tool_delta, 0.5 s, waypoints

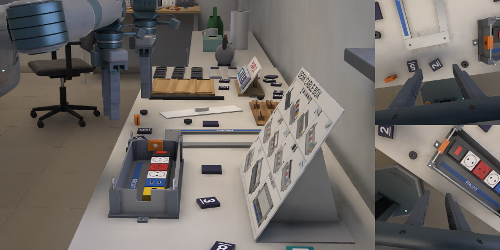R -189 383 1415, 0 100 -1, 44 -1 -90, 36. L -115 378 1638, 1 100 -1, -2 -1 -100, 70. Base. Camera 533, 0 28 96, 100 0 0

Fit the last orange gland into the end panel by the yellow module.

R584351536500501423500 L460325486501499500500 B500500500
